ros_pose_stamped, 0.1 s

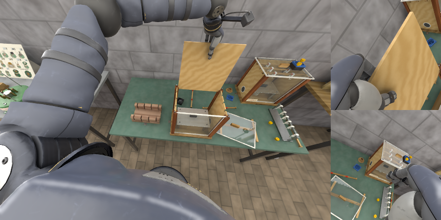R 497 -355 1382, 0 0 -100, 100 0 0, 96, tips 15 -12 123, 21 106 124, 4 106 125, -13 107 122, -28 104 102. L 661 7 1238, -3 1 -100, -96 27 4, 0, tips 19 -39 124, 16 -55 125, 4 -48 120, -13 -75 122, -28 -76 110. Base. Head 21 56. Camera 117 25 1528, 52 20 -83, 36 -93 0
right_pose: {position: {x: 0.4973, y: -0.3555, z: 1.3817}, orientation: {x: -0.707, y: -0.707, z: 0.000, w: 0.000}}
right_gripper: {position: 0.0960}
right_thumb: {thumb_x: 0.0149, thumb_y: -0.0120, thumb_z: 0.1231}
right_index: {index_x: 0.0211, index_y: 0.1056, index_z: 0.1242}
right_middle: {middle_x: 0.0039, middle_y: 0.1063, middle_z: 0.1253}
right_ring: {ring_x: -0.0125, ring_y: 0.1067, ring_z: 0.1216}
right_little: {little_x: -0.0282, little_y: 0.1044, little_z: 0.1022}
left_pose: {position: {x: 0.6608, y: 0.0067, z: 1.2384}, orientation: {x: 0.604, y: -0.797, z: -0.013, w: 0.012}}
left_gripper: {position: 0.0000}
left_thumb: {thumb_x: 0.0189, thumb_y: -0.0387, thumb_z: 0.1241}
left_index: {index_x: 0.0163, index_y: -0.0546, index_z: 0.1247}
left_middle: {middle_x: 0.0040, middle_y: -0.0485, middle_z: 0.1195}
left_ring: {ring_x: -0.0125, ring_y: -0.0749, ring_z: 0.1218}
left_little: {little_x: -0.0280, little_y: -0.0757, little_z: 0.1095}
base: {forward: 0.0000, left: 0.0000, turn_left: 0.000}
head: {pan: 0.365, tilt: 0.985}

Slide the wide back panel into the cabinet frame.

right_pose: {position: {x: 0.4969, y: -0.3554, z: 1.3820}, orientation: {x: -0.707, y: -0.707, z: 0.000, w: 0.000}}
left_pose: {position: {x: 0.6595, y: 0.0072, z: 1.2404}, orientation: {x: 0.604, y: -0.797, z: -0.013, w: 0.012}}
left_thumb: {thumb_x: 0.0182, thumb_y: -0.0662, thumb_z: 0.1110}
left_index: {index_x: 0.0194, index_y: -0.0381, index_z: 0.1174}
left_middle: {middle_x: 0.0055, middle_y: -0.0369, middle_z: 0.1111}
left_ring: {ring_x: -0.0125, ring_y: -0.0747, ring_z: 0.1218}
left_little: {little_x: -0.0280, little_y: -0.0759, little_z: 0.1095}
head: {pan: 0.363, tilt: 0.984}
